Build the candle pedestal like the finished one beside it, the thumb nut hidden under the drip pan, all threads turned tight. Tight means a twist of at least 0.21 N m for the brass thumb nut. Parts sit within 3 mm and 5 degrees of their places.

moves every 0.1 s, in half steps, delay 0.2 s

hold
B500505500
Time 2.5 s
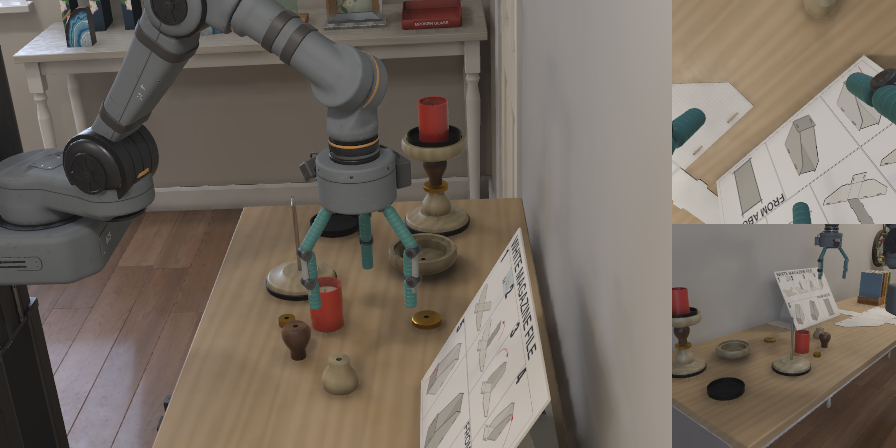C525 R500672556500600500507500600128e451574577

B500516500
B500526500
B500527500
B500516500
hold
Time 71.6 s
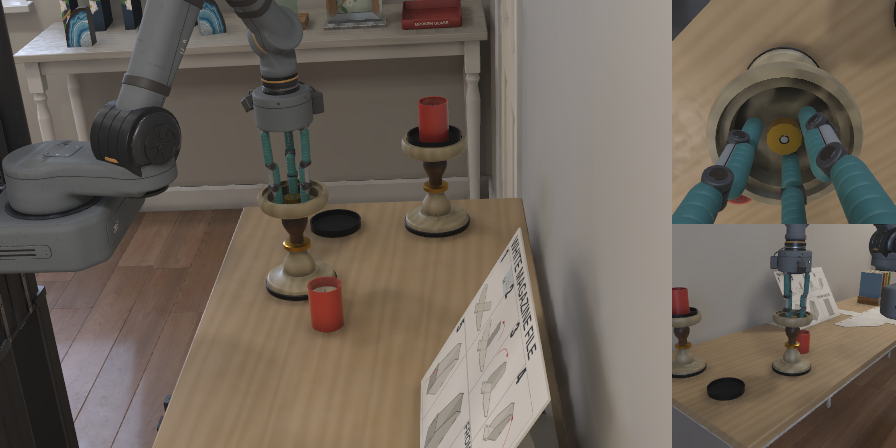C525 R467688677500600500482500598038e442572644

R502500501500392500500
R501500498500392500500
R500500500500390500500
R500500500500390500500
R500500500500390500500
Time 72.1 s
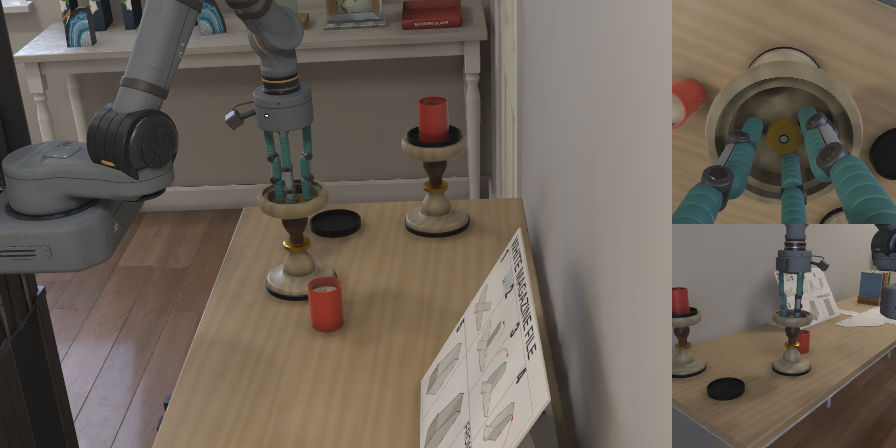C525 R468688677500600500406500534038e442573643

R500500500500392500500
R500500500498392499500
R500500500498390499500
R500500500499390502500
R500500500499392502500
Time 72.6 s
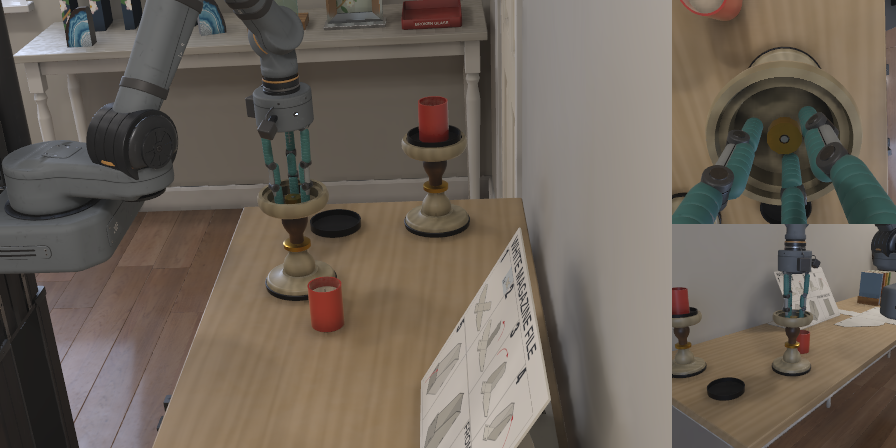C525 R468688677500600500423500436038e442573643

R500500500500392500500
R500500500500404500482
R500498500500478500500
R500500500500558500500
R500500500500594500500
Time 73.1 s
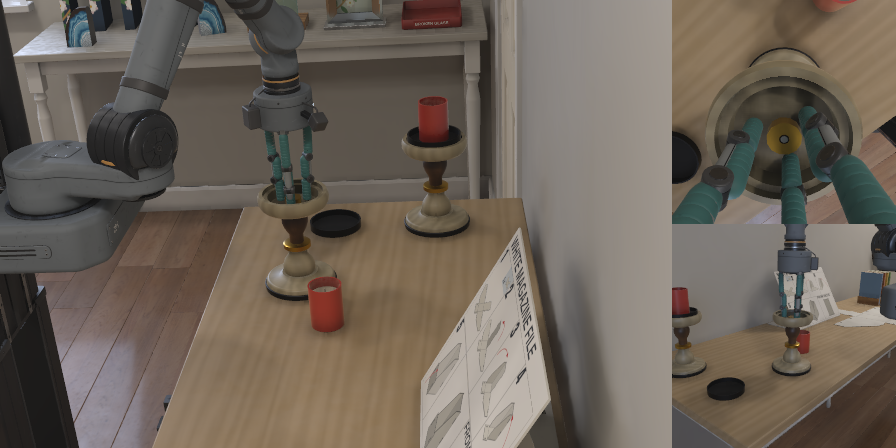C525 R468688677500600500503500400035e442573643

R500500500500600500500
R500500500500600500500
R500500500500598500500
R500500500500598500500
R500500500500600500500
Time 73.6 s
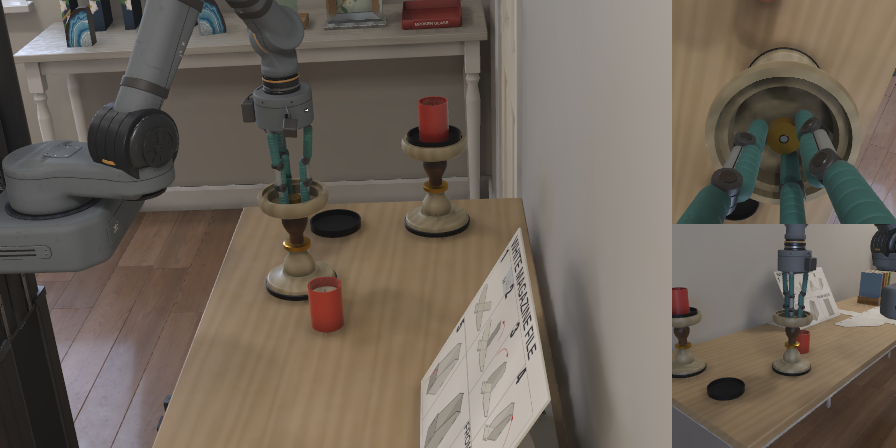C525 R467688677500600500420500440029e442573643

R500500500500600500500
R500500500500598500500e499504497
R500502500500598500500
R500502500500598500500
R500502500500598500500
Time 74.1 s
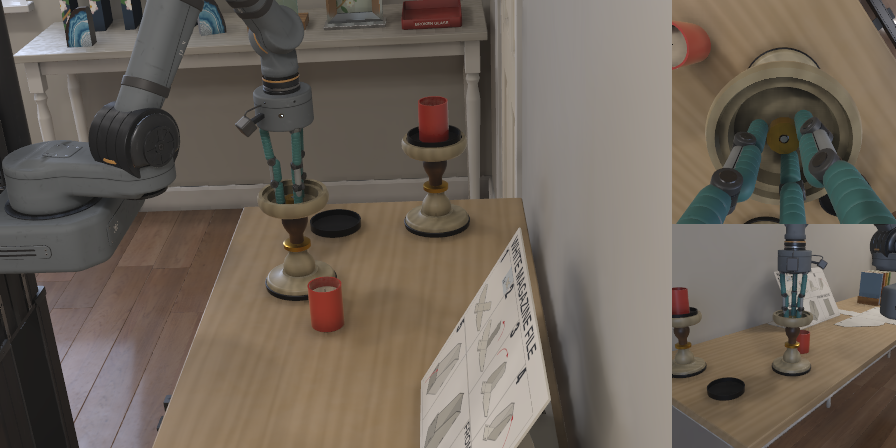C525 R467688677500600500402500521029e442573643

R500502500500600500500
R500502500500600500500
R500502500500598500500
R500502500500598500500
R500502500500596500500
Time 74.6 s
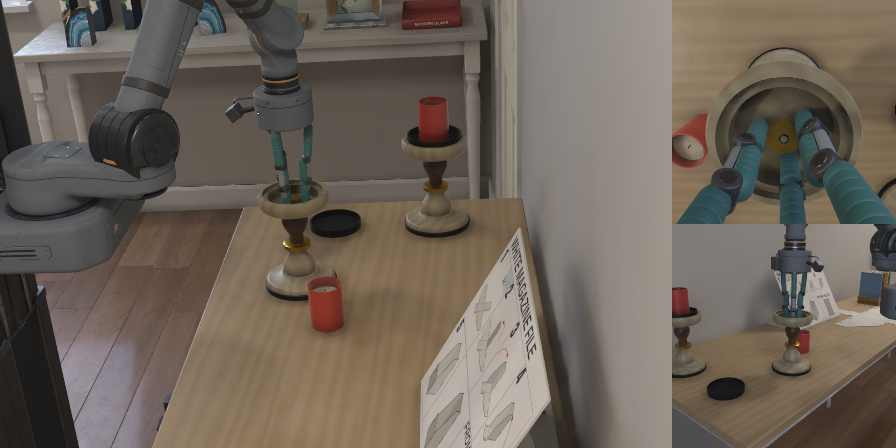C525 R468688677500600500459500591029e442573643

R500502500500576500500
R500502500500552500500
R500500500500542500500
R500500500500540500500
R500500500500540500500
